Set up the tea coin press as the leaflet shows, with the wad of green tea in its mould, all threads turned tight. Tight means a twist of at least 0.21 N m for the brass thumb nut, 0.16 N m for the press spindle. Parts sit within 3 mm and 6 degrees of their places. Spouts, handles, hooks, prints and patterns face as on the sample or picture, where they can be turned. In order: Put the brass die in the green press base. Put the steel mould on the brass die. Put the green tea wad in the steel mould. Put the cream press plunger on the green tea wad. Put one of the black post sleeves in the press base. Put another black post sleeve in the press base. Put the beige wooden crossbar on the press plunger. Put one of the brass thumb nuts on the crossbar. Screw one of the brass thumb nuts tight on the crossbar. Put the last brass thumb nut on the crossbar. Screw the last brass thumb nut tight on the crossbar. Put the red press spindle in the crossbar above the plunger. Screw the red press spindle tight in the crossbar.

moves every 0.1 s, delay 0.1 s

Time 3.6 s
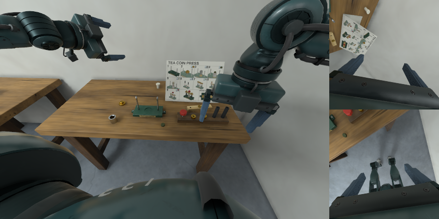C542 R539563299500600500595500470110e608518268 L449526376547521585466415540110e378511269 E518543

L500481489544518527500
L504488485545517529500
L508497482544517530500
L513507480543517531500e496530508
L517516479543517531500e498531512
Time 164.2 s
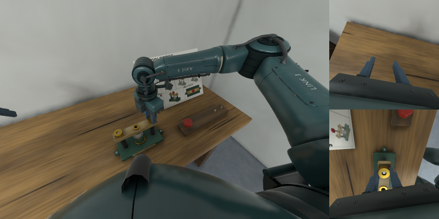C545 R484596321499600501565501424029e559531322 L356578309470581550586500552050e366545208 E489546

R502500501500557500500
R502500501500556500500
R502500500500557500500
R502500500499557500500
R502500500499556500500
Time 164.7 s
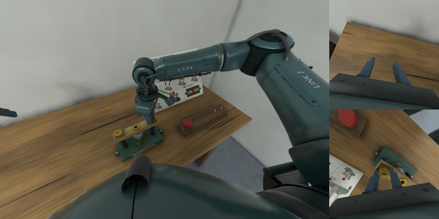C545 R484596321499600501471501404029e559529322 L356579309470581550586500552050e366545208 E489546

R502500500499556500500
R502500500499557500500
R502500500499557501500e500493499
R502500500499557501500
R501500500499557501500
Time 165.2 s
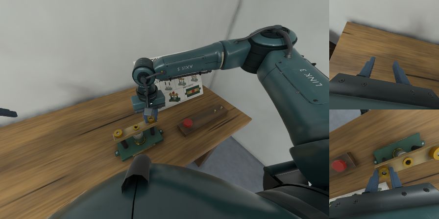C545 R484597321499600501404499472029e558527321 L356579309470581550586500552050e366545208 E489546

R501500500499557501500
R501500500499557501500
R501500500500557501500e499491498
R501500500500555500500
R501500500500545500500
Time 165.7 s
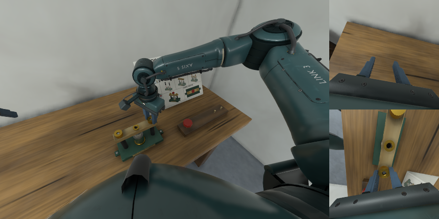C545 R484597322499600501424499565030e558524321 L356579309470581550586500552050e366545208 E489546

R501500500499532501500
R500500499500519501500
R500500499500513500500
R500500499500508500500
R500500500500505500500
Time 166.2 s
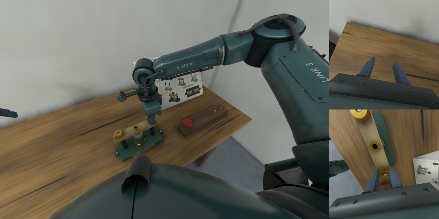C545 R484597321499600501459499591029e557522320 L356579309470581550586500552050e366545207 E489546

hold
hold
R500500500500501500513
hold
hold
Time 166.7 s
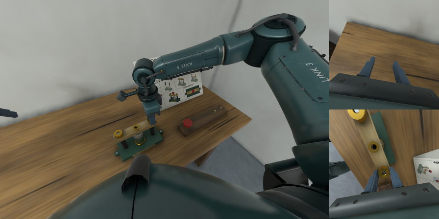C545 R484597322500600501460499592036e557522320 L356579309470581550586500552050e366545208 E489546

hold
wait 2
R500499500
R500492500
R500484500500497500500
R501475500500483500500
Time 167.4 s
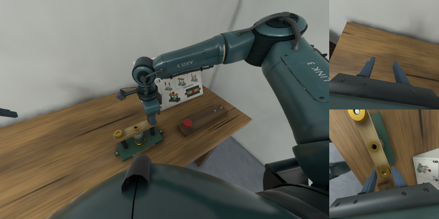C545 R484595321499600501461499592042e557522320 L356579309470581550586500552050e366545207 E489546

R503471500500467500527
R511475502500460500500
R520483504500459499500
R529493507501455499500
R534501508501451499500
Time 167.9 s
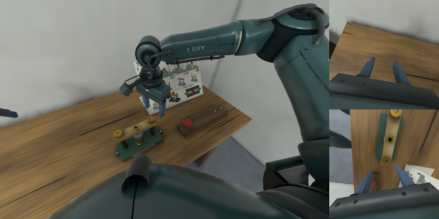C545 R489583323500600501415499553069e563519319 L356579309470581550586500552050e366545208 E489546

R537506508500448499500e535509494
R537508508500448499500
R536509509500448499500
R536511509500448499500
R536512508500447499500
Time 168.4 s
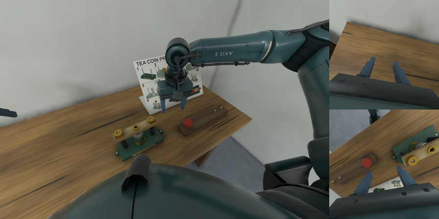C545 R508586327500600501406500465069e581524316 L356579309470581550586500552050e366545208 E489546

R535513507501448500500e530512487
R532516507501449500500e527512487
R528519507500451500500e523511488
R520524505500454499500
R511526503500459499500
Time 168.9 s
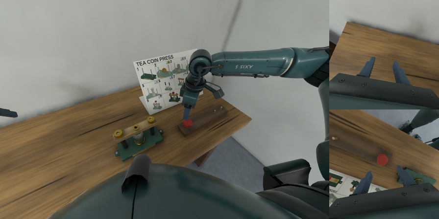C545 R525595331499600501470501405069e596531310 L356579309470581550586500552050e366545208 E489546

R504523501500467499500
R501517500500476500500
R500509500500487500500
R500503500
hold
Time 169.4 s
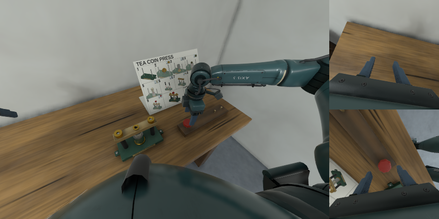C545 R526604332499600501514501401069e598536309 L356579309470581550586500552050e366545208 E489546

hold
R500507499500500500490
R500515499
R500521498
R500521499
R500518499
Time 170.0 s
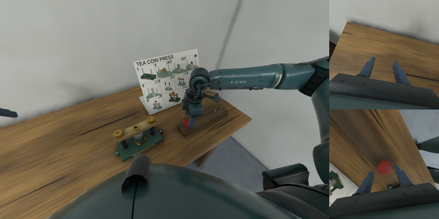C545 R526609331499600501514501401059e598538310 L356579309470581550586500552050e366545208 E489546

R500513500
R500508501
R500505501
hold
hold
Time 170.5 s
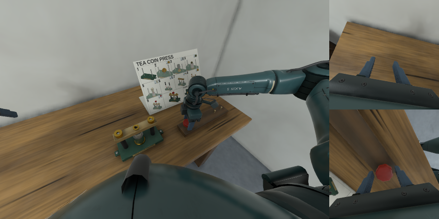C545 R526615331499600501514501401059e597541310 L356579309470581550586500552050e366545208 E489546

R500500500500500500460
R500500500500500500460
R500500500500500500460
R500500499500500500460
R500500499500500500490
